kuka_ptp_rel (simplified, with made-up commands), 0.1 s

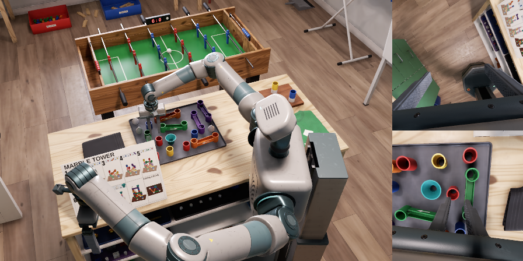R joints 90 68 -107 89 -89 73 -81, 575 -538 105, -1 0 -100, 98 20 -1, 32. L joints 131 36 -114 81 121 -97 41, 629 272 500, 0 0 -100, 0 -100 0, 128. Torso joints 737. Base. Camera 295 916 1610, 3 -70 -72, -100 -3 -2

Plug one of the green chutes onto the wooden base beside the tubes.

R: PTP_REL {A1 -0.74, A2 -0.91, A3 0.11, A4 -1.39, A5 0.25, A6 -0.53, A7 -0.93}
L: PTP_REL {A1 0.06, A2 0.04, A3 0.01, A4 0.10, A5 0.01, A6 0.00, A7 0.07}
